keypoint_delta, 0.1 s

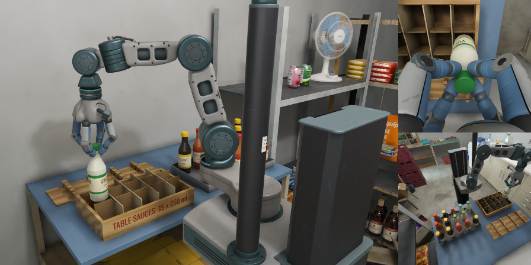R -307 365 909, -3 100 2, -100 -3 9, 19, tips 0 -19 155, 19 0 155, 0 19 156, -19 0 156. Base. Camera 613, 0 32 95, 100 -1 0

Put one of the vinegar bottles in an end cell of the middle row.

R500524500486500501515501499t500524486i462500471m500460469r540500469
